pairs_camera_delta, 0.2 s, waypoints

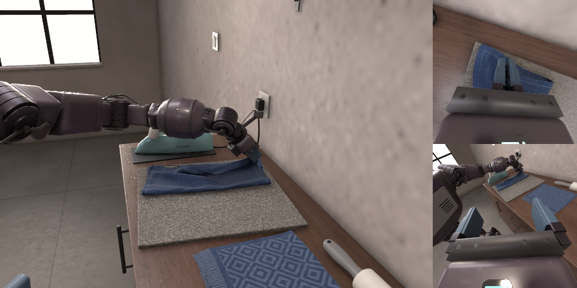R -216 122 296, 24 -32 92, 97 18 -19, 94. L 127 38 1131, 58 61 54, 40 37 -84, 5. Camera 1395, 1 -92 -39

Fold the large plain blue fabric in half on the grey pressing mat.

R: position x=+0 y=+0 z=+0 | L: position x=+10 y=-10 z=+14 rotation rx=+0.1 ry=-0.4 rz=-0.3 grip=-5
